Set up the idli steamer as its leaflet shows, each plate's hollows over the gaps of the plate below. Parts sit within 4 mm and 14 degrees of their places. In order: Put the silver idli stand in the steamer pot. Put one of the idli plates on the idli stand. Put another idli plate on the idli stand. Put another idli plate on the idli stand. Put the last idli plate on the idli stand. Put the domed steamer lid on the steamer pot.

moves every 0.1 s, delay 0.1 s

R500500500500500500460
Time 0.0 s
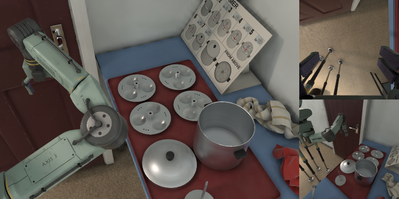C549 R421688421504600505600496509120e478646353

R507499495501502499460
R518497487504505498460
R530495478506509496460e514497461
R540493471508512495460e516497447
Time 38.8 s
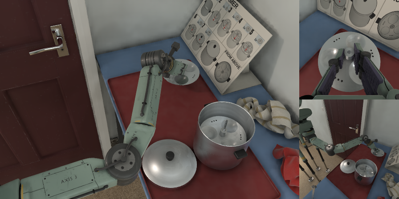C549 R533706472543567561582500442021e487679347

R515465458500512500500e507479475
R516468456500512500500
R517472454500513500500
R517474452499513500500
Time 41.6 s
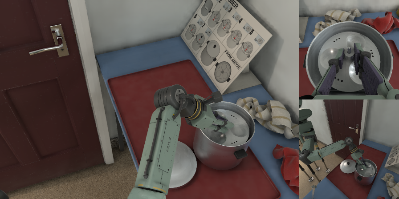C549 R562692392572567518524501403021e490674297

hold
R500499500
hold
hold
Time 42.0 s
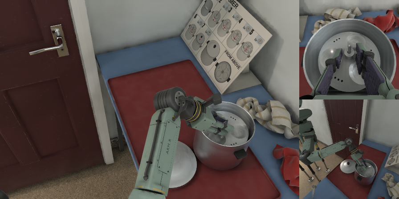C549 R562694392572567518524501403030e490675297

hold
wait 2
R500488500
R499474499500500500517
R497461499500499499500
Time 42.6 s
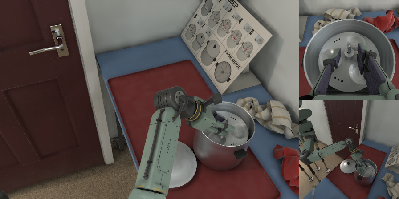C549 R562692392572567518524501403037e490674297

R493457498500497499500
R479465492500495499500e494482484
R466477486501493499500
R458493483501491498500
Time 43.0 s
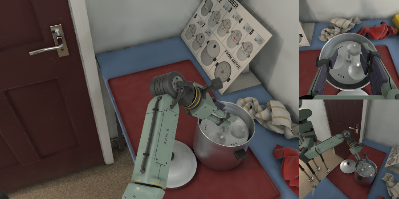C549 R558676390572566522528500404054e489666295

R456506483501491498500
R457518484501491498500
R459525484501491499500
R461533485500491499500
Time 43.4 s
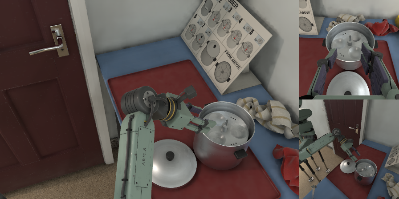C549 R542675384571563530539501408054e485670280

R465536487500491499500
R468538488501491499500e480531471
R472537490501492499500e479529472
R479530492501494499500
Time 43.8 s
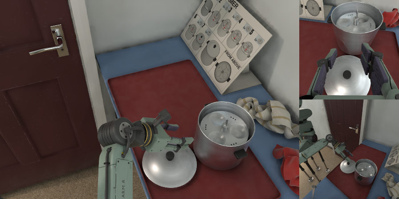C549 R525691377568560541552500414054e477683266

R486521495500496499500
R493512498500497500500
hold
R500501500
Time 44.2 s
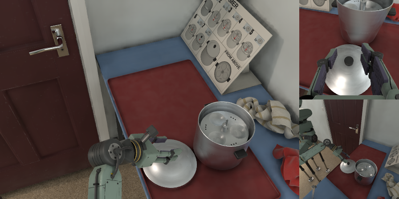C549 R518700374566559546557500418054e471691260

hold
R500502500
R500513499
R499525499
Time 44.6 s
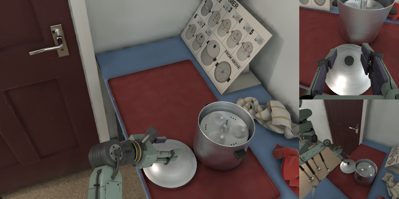C549 R518701374566559547558500418054e471691259

R499528500
R499524500500500500460
R500516500500500500460
R500508500500500500460
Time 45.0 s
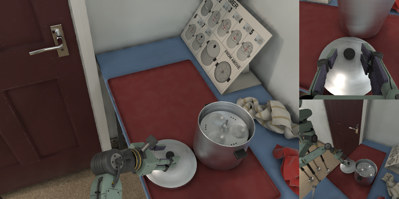C549 R518712374566559547558500418051e469698258

R500502500500500500460
R500500500500500500460
hold
hold
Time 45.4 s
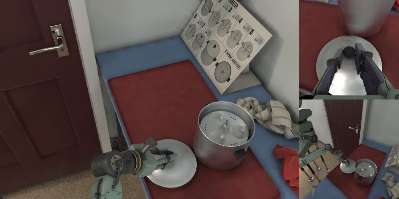C549 R518713374566559547558500419026e468699258

hold
hold
R499487499
R497472499500501500500
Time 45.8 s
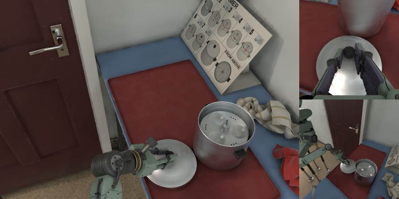C549 R518713374566559547558500418026e468699258

R495457498
R494449498
R495445498500501500500
R497443498
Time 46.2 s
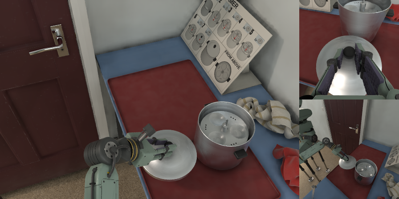C549 R516694373566559546557500418026e471689259

R501444500
R507446502
R519454507500501499500
R532465512
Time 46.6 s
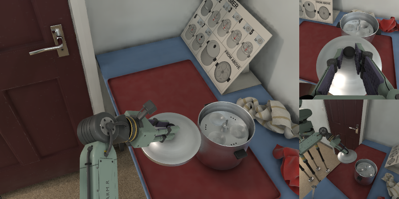C549 R517671374566560545556500417026e475674263

R543483516
R549498518501501499500
R551508518e512502521
R552511518
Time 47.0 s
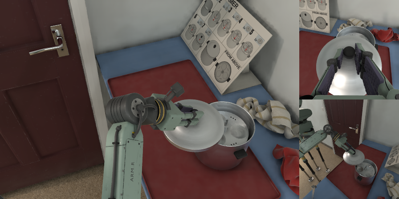C549 R535665381567560544555500417026e481668272

R552510518500501499500
R549509517
R540506514500501499500
R528503509
